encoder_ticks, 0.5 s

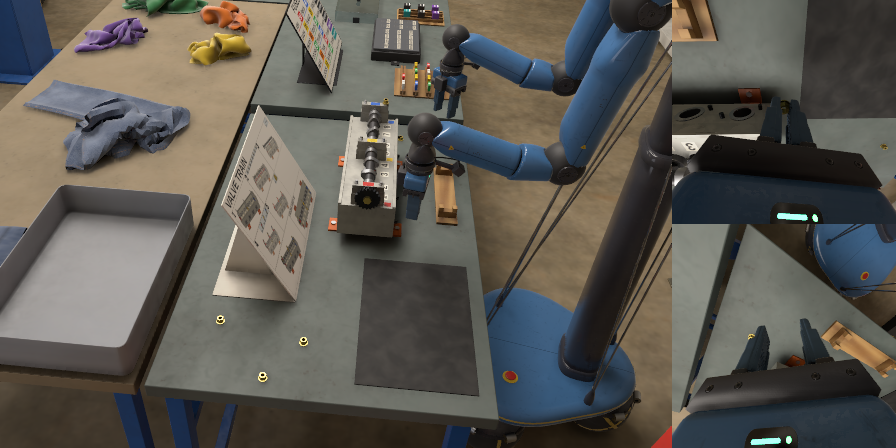R joints 0 3 105 0 -108 -55, 449 -215 128, 0 0 -100, -82 58 0, 44. L joints 13 3 105 0 -107 -13, 438 302 125, 0 1 -100, -1 100 1, 12. Torso joints 806. Base. Camera 291 1520 1057, 21 -75 -63, -96 -29 4
2047,2084,3244,2050,815,1426,44,2201,2079,3242,2044,825,1903,12,806,0,0,2048

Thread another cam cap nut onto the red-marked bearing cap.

2047,2084,3245,2050,815,1426,44,2187,2173,3267,2051,751,2623,7,806,0,0,2048
